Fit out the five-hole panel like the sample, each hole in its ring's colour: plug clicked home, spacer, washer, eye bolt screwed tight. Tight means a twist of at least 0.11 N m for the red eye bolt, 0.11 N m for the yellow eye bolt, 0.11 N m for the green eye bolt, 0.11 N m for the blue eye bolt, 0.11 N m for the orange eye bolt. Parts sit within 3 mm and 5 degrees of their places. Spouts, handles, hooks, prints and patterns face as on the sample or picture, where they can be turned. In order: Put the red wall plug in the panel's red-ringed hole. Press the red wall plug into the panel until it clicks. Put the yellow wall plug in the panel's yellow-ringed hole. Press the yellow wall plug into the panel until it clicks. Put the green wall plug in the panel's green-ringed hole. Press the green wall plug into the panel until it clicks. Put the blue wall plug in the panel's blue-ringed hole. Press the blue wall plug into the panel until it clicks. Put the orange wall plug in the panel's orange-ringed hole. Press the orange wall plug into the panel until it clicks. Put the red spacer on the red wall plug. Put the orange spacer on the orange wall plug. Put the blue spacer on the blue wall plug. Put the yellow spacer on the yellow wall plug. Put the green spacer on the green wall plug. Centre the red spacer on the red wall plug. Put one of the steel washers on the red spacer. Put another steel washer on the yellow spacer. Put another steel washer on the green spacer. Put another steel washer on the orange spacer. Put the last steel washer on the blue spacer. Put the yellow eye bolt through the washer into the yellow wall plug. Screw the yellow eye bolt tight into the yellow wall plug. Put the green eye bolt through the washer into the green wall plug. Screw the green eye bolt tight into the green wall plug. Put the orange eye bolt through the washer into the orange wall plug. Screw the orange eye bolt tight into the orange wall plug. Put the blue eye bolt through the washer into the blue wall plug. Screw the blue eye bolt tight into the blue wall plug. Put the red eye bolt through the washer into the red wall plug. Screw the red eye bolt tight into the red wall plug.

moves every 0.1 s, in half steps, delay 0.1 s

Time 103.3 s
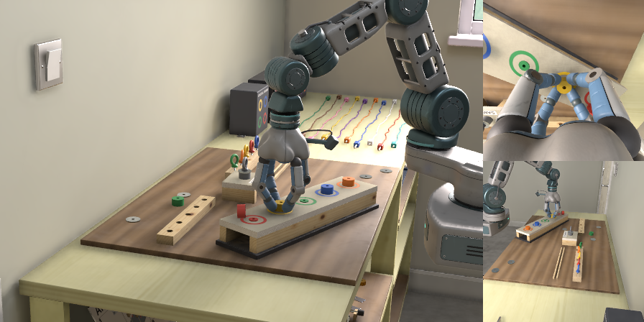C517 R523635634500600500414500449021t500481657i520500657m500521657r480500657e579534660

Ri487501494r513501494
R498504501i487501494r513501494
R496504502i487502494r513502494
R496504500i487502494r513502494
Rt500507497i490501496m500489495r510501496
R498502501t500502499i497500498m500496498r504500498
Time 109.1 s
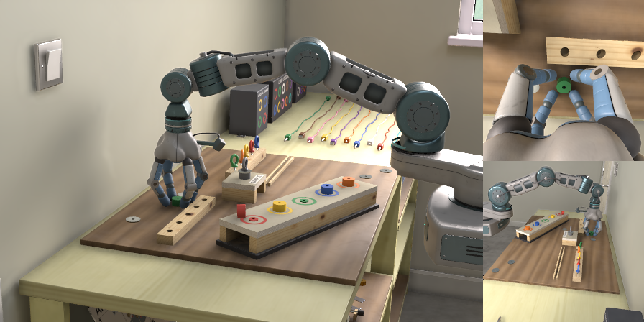C517 R466650678500600500414500449037t500472658i528500658m500528658r472500658e536568670

Rt500506500i494500500m500495500r505500500
Rt500506500i494500500m500495500r505500500
Rt500505500i494500500m500495500r505500500
Rt500506500i494500500m500495500r505500500
Rt500506500i499500500m500495500r502500500
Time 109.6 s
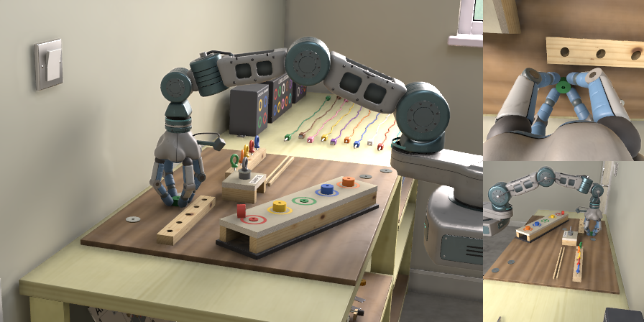C517 R466650678500600500414500449024t500479658i521500658m500522658r478500658e536568670

Rt500503498i495500497m500496498r504500498
Rt500506496i490500495m500490495r510500495
Rt500509494i484500492m500485492r515500492
Ri486500493r514500493
Rt500508496
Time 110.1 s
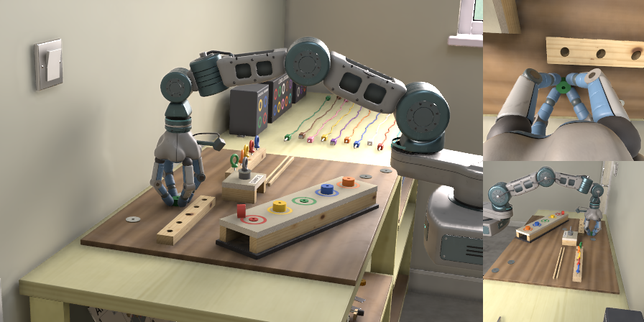C517 R466650678500600500414500449021t500481657i519500657m500521657r480500657e536568670

hold
hold
R500494500
R504484498
R516470492
R534460487
